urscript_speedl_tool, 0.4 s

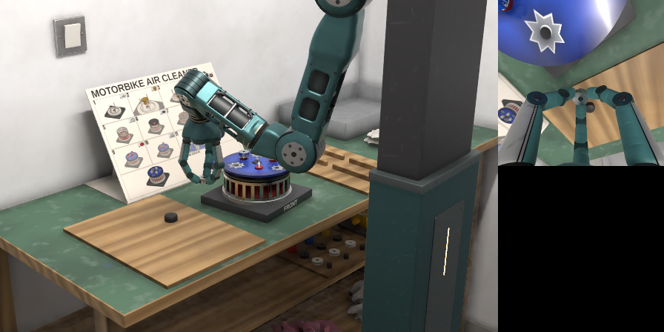R -106 643 1619, -1 100 0, -22 0 -98, 20, tips 0 -19 152, 16 9 152, -16 9 152. Base. Camera 1541, 0 36 93, 100 0 0

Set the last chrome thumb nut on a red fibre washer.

speedl(in_tool([0.111, -0.073, -0.105, 0.00, 0.01, -0.62]), a=5)
rq_move(246)
set_thumb([0.000, 0.000, 0.000])
set_index([0.000, 0.000, 0.000])
set_middle([0.000, 0.000, 0.000])
set_base([0.000, 0.000, 0.000])
